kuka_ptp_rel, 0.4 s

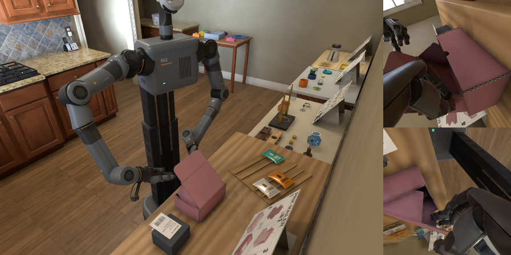R joints 51 79 -111 90 -3 56 -90, 417 -235 209, 40 91 -12, -71 22 -66, 50, tips 17 13 124, 27 80 124, 6 80 125, -13 41 66. L joints 4 23 -76 81 -84 -52 42, 395 -23 115, 89 32 -34, -35 94 -4, 0, tips 16 -35 124, 24 -48 124, 6 -51 122, -14 -43 56. Torso joints 872. Base. Camera 1124 -607 971, -69 48 -54, 58 82 -2

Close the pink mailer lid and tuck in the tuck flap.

R: PTP_REL {A1 4.56, A2 1.79, A3 0.25, A4 0.32, A5 -11.20, A6 0.41, A7 -3.27}
R: GRIP(50.3)
L: PTP_REL {A1 0.06, A2 -0.08, A3 -0.06, A4 -0.31, A5 -0.13, A6 -0.02, A7 0.29}
SET_torso({t1 1.3})
